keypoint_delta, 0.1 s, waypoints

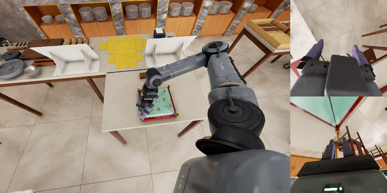R -22 666 264, -23 93 -30, 79 0 -62, 26. L -647 490 29, -44 87 24, 48 0 88, 94. Base. Head -61 58. Camera 774, 0 85 52, 100 0 0

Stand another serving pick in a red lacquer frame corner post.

R500470510496500503504500497 L499499501502501497502500497 B500500500 E503500
